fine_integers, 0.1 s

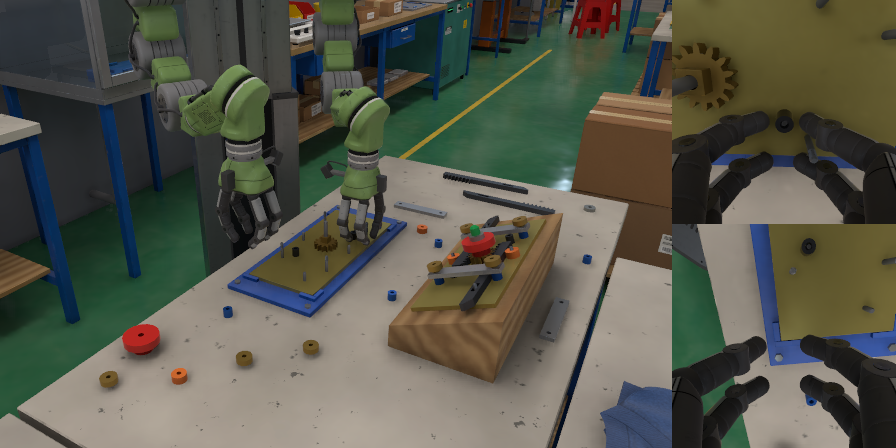R 474 -114 99, 0 0 -100, 81 59 0, 26, tips 18 -21 146, 18 21 147, -18 21 147, -18 -21 147. L 425 123 34, 0 0 -100, -65 76 0, 22, tips 18 19 146, 18 -19 146, -18 -16 146, -18 16 146. Base. Camera 1412 -290 598, -84 30 -45, 34 94 0
47357,-11365,9913,-14282,-27913,-25,2554,1831,-2079,14639,1842,2075,14662,-1842,2085,14669,-1842,-2062,14663,42549,12306,3408,-10833,29444,51,2246,1846,1903,14635,1842,-1942,14624,-1842,-1617,14566,-1842,1592,14559,0,0,0

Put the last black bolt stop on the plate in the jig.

47338,-11370,9923,-14283,-27914,-17,2557,1831,-2054,14637,1842,2086,14656,-1842,2058,14660,-1842,-2073,14658,42678,12409,6146,-10965,29407,55,2478,1846,1949,14634,1842,-2042,14624,-1842,-1892,14592,-1842,1811,14619,9,-11,-2
